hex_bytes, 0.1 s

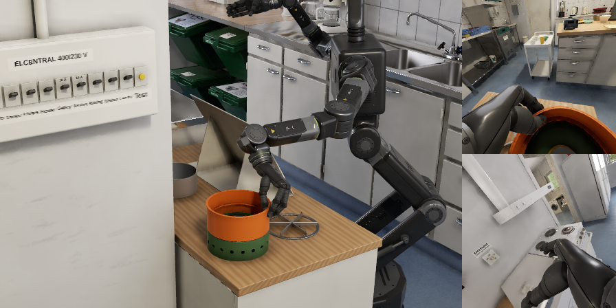R 39 518 2913, -62 33 -71, -77 -5 64, 96, tips 15 -12 123, 21 106 124, 4 106 125, -13 107 122, -28 104 102. L 109 860 1738, -23 87 -44, -89 0 46, 0, tips 16 -40 124, 23 -53 126, 5 -51 125, -13 -47 122, -28 -49 109. Base. Camera 1782, 0 37 93, 100 -1 0

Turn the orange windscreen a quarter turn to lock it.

8008008008008008000008008008008008008008008008008008008008008008008058038117E77FC82DFFF800800800800800800800800800800800800800800800800800800
